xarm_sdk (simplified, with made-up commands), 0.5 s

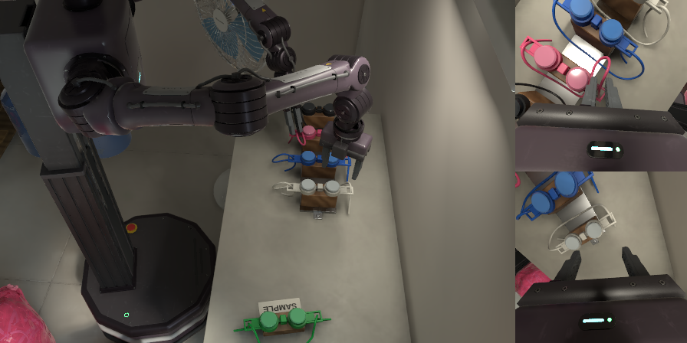R 602 -209 179, 0 0 -100, 80 -60 0, 70. L 538 29 92, 16 -48 -86, -95 -31 0, 13. Base. Camera 304 -945 1057, 8 65 -76, 99 -13 -1
right.set_servo_cartesian([601.7, -208.9, 178.5, 180.0, 0.2, 53.0])
right.set_gripper_position(537)
left.set_servo_cartesian([537.7, 29.5, 91.7, 180.0, -30.2, -71.6])
left.set_gripper_position(102)
base.move(0.0, 0.0, 0.0)

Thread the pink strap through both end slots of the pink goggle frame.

right.set_servo_cartesian([601.7, -208.8, 178.5, 180.0, 0.1, 53.0])
left.set_servo_cartesian([535.6, 36.3, 106.7, 179.9, -29.9, -71.6])
left.set_gripper_position(106)
base.move(0.1, 0.0, 0.0)
